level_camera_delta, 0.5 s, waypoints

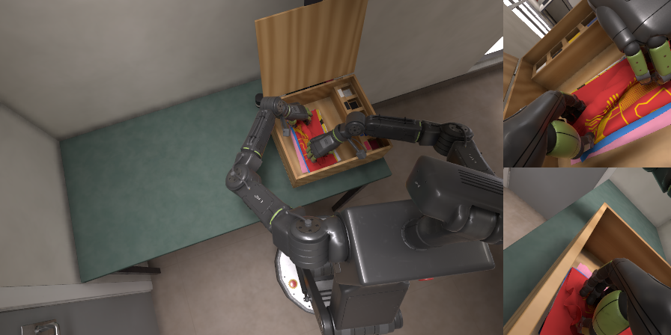R 223 1163 434, -1 100 2, -94 0 -35, 23, tips 10 21 124, 21 62 125, 4 56 125, -12 58 122, -28 59 109. L 144 1164 576, 1 100 0, -94 1 -33, 35, tips 13 -44 122, 21 -95 125, 4 -93 125, -13 -96 122, -26 -90 108. Base. Camera 1194, -3 95 32, 100 3 0

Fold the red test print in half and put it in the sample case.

R500501500500500500513t498486500i500500500m500500500r500500500l500499500 L500501500500500500501t500500500i500500500m500498500r500500500l498492497 B500499500
